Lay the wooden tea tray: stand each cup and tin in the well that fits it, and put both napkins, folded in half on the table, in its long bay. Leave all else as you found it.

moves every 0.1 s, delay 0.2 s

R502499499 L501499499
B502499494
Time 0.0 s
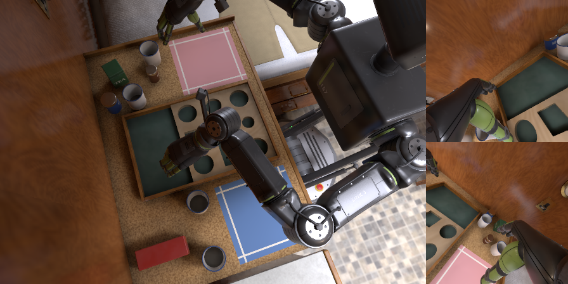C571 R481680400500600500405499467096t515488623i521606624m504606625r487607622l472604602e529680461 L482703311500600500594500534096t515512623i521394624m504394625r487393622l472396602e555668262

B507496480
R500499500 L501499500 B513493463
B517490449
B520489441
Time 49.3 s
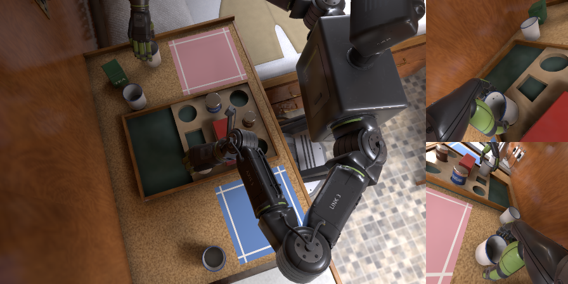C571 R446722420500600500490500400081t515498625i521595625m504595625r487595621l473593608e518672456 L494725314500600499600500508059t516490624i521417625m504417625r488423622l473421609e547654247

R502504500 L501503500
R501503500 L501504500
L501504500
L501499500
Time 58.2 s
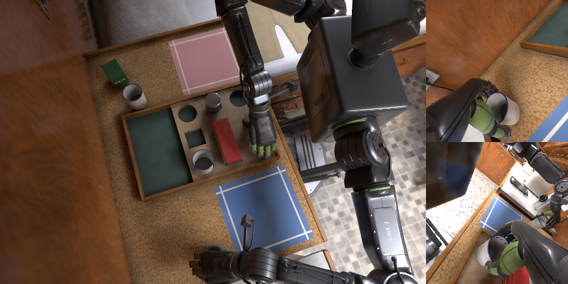C571 R543721329500600500526500403058t516512624i521584625m504587625r487582621l472583609e513645419 L503727242500600500600500508081t515501625i521406625m504405625r488405622l473407608e602678228

R501504501
R501504501
R501499501
hold
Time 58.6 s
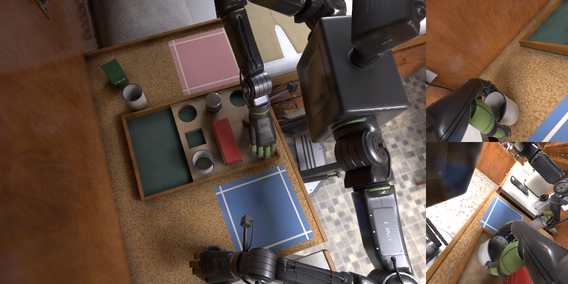C571 R543722329500600500525500403058t516512624i521583625m504587625r487581621l472583609e512646418 L504729242500600500600500508081t515501625i521406625m504405625r488405622l473407608e602678228

hold
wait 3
Rt499516498i500491499m500495499l500499500 Lt500497500i500504500m500503500r500503500l499504501
Rt500507500i500496500m500498500r500499500 Lt500496500i500506500m500505500r500504500l499506501
Rt500499500i500501500m500501500r500501500l500501500 Lt500496500r500504500l499505501
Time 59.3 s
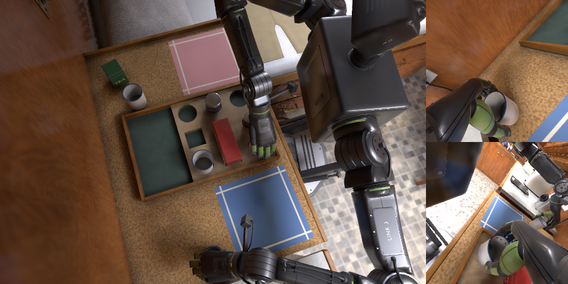C571 R543722329500600500526500403058t516512624i521583625m504587625r487582621l472583609e512646418 L504729242500600500600500508080t515501625i521406625m504405625r488405622l473408608e602678228

Rt500497500i500503500m500503500r500503500l500503500 Lt500496500i500506500m500505500r500504500l499501499
Rt500496500i500505500m500505500r500505500l500506500 Lt500496500i500506500m500505500r500505500l499498499
Rt500487500i499511500m500511500r500513500l500510498 Lt500496500i500505500m500505500l499497498
Rt499489500i499509500m500506500 Lt500496500i500505500m500505500r500505500l499497498
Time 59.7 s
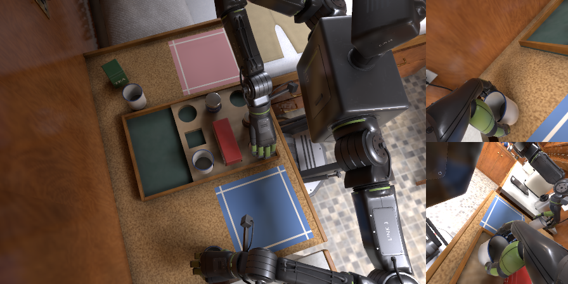C571 R543722329500600500525500403063t516509625i522586625m504589625r487584621l472585609e512646418 L504729242500600500600500508068t515496625i521413625m504411625r488410622l473417611e602678228

Rt499493500i500505500m500502500r500507500 Lt500496500i500501500m500505500r500505500l499497498
Lt500501500m500505500r500505500l499492498
Lt500498500i500502500m500501500r500506500
Lt501490500i500506500m500502500
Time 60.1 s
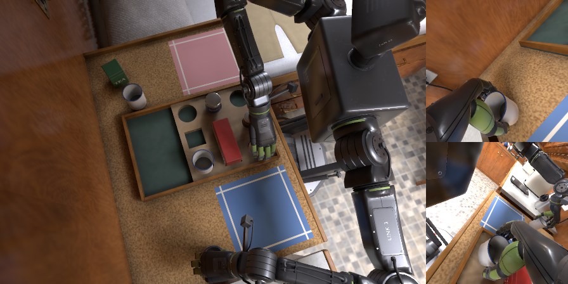C571 R543722329500600500525500403082t515498625i521595625m504596625r487595621l472594607e512646418 L503729242500600500600500508062t515493625i521416625m504416626r488416622l473418611e602678228

Lt501481499i500509500m500503499
Lt501479498i499510499m500504499
Li499511499m500506499r500502500
R500498501 Li499512499m501507499
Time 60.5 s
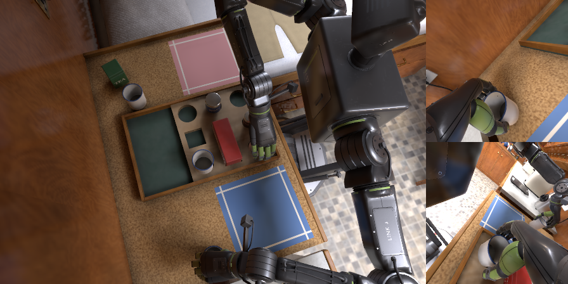C571 R543722329500600500526500403082t515498625i521595625m504595626r487595621l472594607e512646418 L504729242500600500600500508059t515491625i521417625m504416625r488421622l472410609e602678228

R501490501 L501498501
R500480502
R491473506500503500500
R479472510500506500500 L501497501
R466480516500510500500
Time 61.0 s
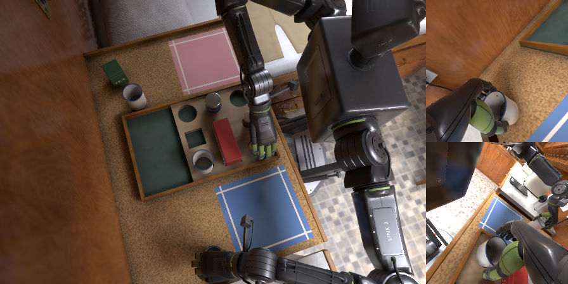C571 R543717329500600500525500403082t515498625i521595625m504595626r487595621l472594607e513644422 L504729242500600500600500508059t515491625i521417625m504416625r488422622l472410609e602678228

R457492520500513500500e504503529 L500497502
R452499522500514500500e505503528 L502493508500502500500
R451500523500514500500 L504487517500504500500
R452499523500514500500 L506478528500507500500
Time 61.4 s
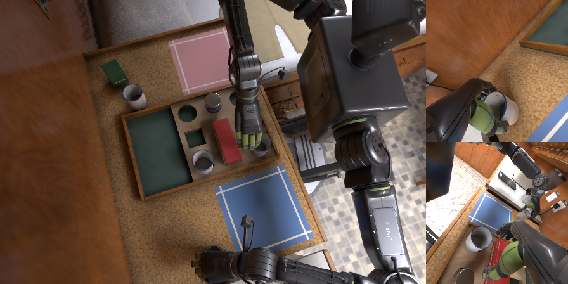C571 R526710336500600500509500400082t515498625i521595625m504595626r487595621l472594607e515645435 L504728242500600500600500508059t515491625i521417625m504416625r488422622l472410609e602678228

R453499522500513501500 L508472537500510500500
R452499522500513501500e504504514 L509468543499511500500
R451499522500514501500 L509468545500512500500
R451499522500514501500 L509471547500512500500
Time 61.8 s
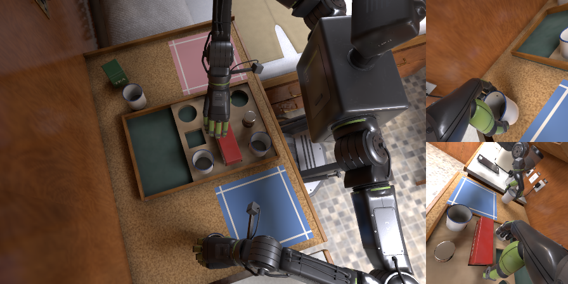C571 R504710345500600500488500401082t515498625i521595625m504595626r487595621l472594607e517649444 L506719255500600500600500496059t515491625i521417625m504416625r488422622l472410609e601677227

R452500522500514500500 L510475549500512499500
R452500522500514500500e500504503 L511480551500513499500
R452499522500514501500 L511486553501514500500
R452499522501514501500 L511491554501515500500e477479503
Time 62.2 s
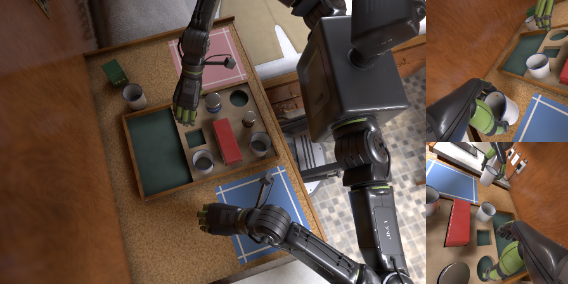C571 R482710354501600499467500405082t515498625i521595625m504595626r487595621l472594607e517652447 L509707275500600499598500478059t515491625i521417625m504416625r488422622l472410609e593671227

R452501522501514501500 L511496554500515500500e472476506
R452502522500514501500 L511498554500514500500e469475508
R452503522500514501500 L512499555501514499500e465475512
R453504521500513501500 L512499555501515499500e462474516
